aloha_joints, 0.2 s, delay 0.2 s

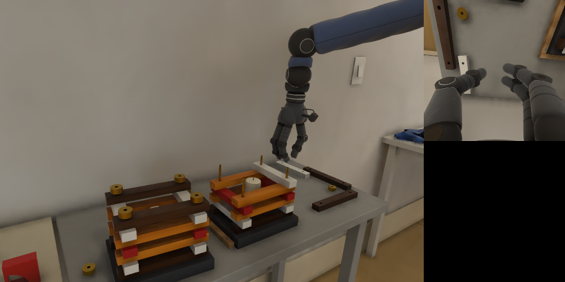R joints 120 62 -132 106 -71 9 54, 691 -512 110, 0 2 -100, 24 97 2, 32, tips 0 -28 177, 15 27 178, -15 27 178. Torso joints 631. Base. Camera 261 379 456, 63 -72 -31, -75 -66 2
[2.098, 1.085, -2.311, 1.852, -1.238, 0.164, 0.947, 0.21, 0.000, -0.028, 0.177, 0.015, 0.027, 0.178, -0.015, 0.027, 0.178, 0.631, 0.000, 0.000, 0.000]

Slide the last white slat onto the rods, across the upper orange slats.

[1.993, 1.121, -2.277, 1.688, -1.221, 0.135, 0.753, 0.21, 0.000, -0.028, 0.177, 0.015, 0.026, 0.178, -0.015, 0.026, 0.178, 0.631, 0.000, 0.000, 0.000]
